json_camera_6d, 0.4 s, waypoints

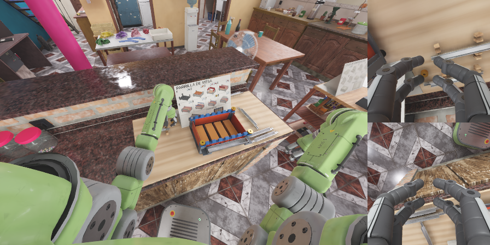R 524 155 585, 0 63 78, -100 7 -6, 14, tips 18 -15 147, 18 15 147, -18 15 147, -18 -15 147. L -92 0 764, 0 52 85, -100 3 -2, 14, tips 18 15 146, 18 -15 147, -18 -15 146, -18 15 146. Base. Camera 1665, 0 -63 -78
{"right": {"position": [0.524, 0.155, 0.585], "rotation": [0.095, 0.777, -0.622, -0.995, 0.073, -0.061], "gripper": 0.014, "thumb": [0.018, -0.015, 0.147], "index": [0.018, 0.015, 0.147], "middle": [-0.018, 0.015, 0.147], "ring": [-0.018, -0.015, 0.147]}, "left": {"position": [-0.092, 0.000, 0.764], "rotation": [0.032, 0.853, -0.521, -0.999, 0.027, -0.018], "gripper": 0.014, "thumb": [0.018, 0.015, 0.146], "index": [0.018, -0.015, 0.147], "middle": [-0.018, -0.015, 0.146], "ring": [-0.018, 0.015, 0.146]}, "base": [0.000, 0.000, 0.000]}

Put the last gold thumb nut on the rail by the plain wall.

{"right": {"position": [0.524, 0.155, 0.585], "rotation": [0.095, 0.776, -0.623, -0.995, 0.073, -0.061], "gripper": 0.014, "thumb": [0.018, -0.015, 0.147], "index": [0.018, 0.015, 0.147], "middle": [-0.018, 0.015, 0.147], "ring": [-0.018, -0.015, 0.147]}, "left": {"position": [-0.105, -0.022, 0.778], "rotation": [0.504, 0.749, -0.430, -0.863, 0.434, -0.258], "gripper": 0.014, "thumb": [0.018, 0.015, 0.146], "index": [0.018, -0.015, 0.146], "middle": [-0.018, -0.016, 0.147], "ring": [-0.018, 0.015, 0.146]}, "base": [0.000, 0.000, 0.000]}
